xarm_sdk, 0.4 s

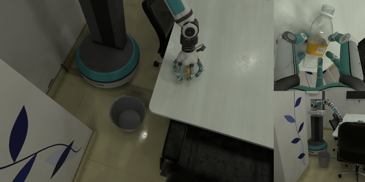R 368 689 785, 35 23 -91, 94 -10 34, 66, tips 0 -58 146, 49 -16 146, 17 23 145, -19 30 146, -52 -19 147. Camera 860 592 1600, -37 -13 -92, -31 95 -1
arm.set_servo_cartesian([367.8, 689.1, 784.9, 159.4, -14.4, 89.2])
arm.set_gripper_position(354)
arm.move_thumb(0.0, -58.5, 146.4)
arm.move_index(49.2, -15.8, 146.4)
arm.move_middle(16.8, 23.0, 144.7)
arm.move_ring(-18.9, 30.5, 145.7)
arm.move_little(-52.2, -18.9, 146.5)

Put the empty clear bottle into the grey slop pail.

arm.set_servo_cartesian([368.2, 689.3, 785.8, 159.5, -14.3, 89.2])
arm.set_gripper_position(201)
arm.move_thumb(0.0, -46.2, 145.5)
arm.move_index(35.7, -11.4, 144.0)
arm.move_middle(8.5, 12.5, 140.7)
arm.move_ring(-13.4, 15.5, 141.5)
arm.move_little(-35.6, -11.0, 143.5)
